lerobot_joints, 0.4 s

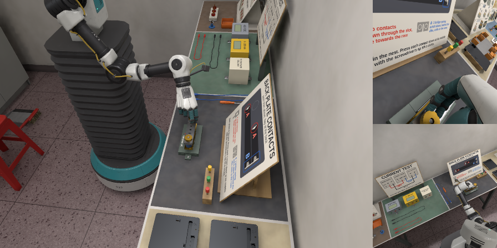R joints 28 5 78 -29 -89 64, 534 -363 92, 1 1 -100, 36 -93 0, 22, tips 14 27 124, 23 64 126, 6 64 125, -10 41 57, -22 42 51. Torso joints 394. Base. Camera 676 -1169 877, -14 69 -71, 99 15 -5
{"j1.pos": 27.6, "j2.pos": 5.2, "j3.pos": 78.2, "j4.pos": -28.8, "j5.pos": -88.7, "j6.pos": 63.8, "grip.pos": 23, "thumb_x.pos": 14.2, "thumb_y.pos": 26.8, "thumb_z.pos": 124.2, "index_x.pos": 23.4, "index_y.pos": 64.3, "index_z.pos": 125.6, "middle_x.pos": 6.5, "middle_y.pos": 64.2, "middle_z.pos": 124.9, "ring_x.pos": -9.8, "ring_y.pos": 41.0, "ring_z.pos": 56.9, "little_x.pos": -22.0, "little_y.pos": 42.0, "little_z.pos": 51.4, "t1.pos": 393.8, "forward.pos": 0.0, "left.pos": 0.0, "turn_left.pos": 0.0}

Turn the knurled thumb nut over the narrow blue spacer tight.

{"j1.pos": 45.7, "j2.pos": 3.0, "j3.pos": 47.0, "j4.pos": -32.5, "j5.pos": -106.4, "j6.pos": 109.7, "grip.pos": 8, "thumb_x.pos": 16.7, "thumb_y.pos": 32.6, "thumb_z.pos": 123.3, "index_x.pos": 23.4, "index_y.pos": 62.8, "index_z.pos": 125.5, "middle_x.pos": 6.5, "middle_y.pos": 63.2, "middle_z.pos": 124.8, "ring_x.pos": -9.7, "ring_y.pos": 41.9, "ring_z.pos": 57.5, "little_x.pos": -21.6, "little_y.pos": 41.6, "little_z.pos": 51.7, "t1.pos": 393.8, "forward.pos": 0.1, "left.pos": 0.0, "turn_left.pos": 0.0}
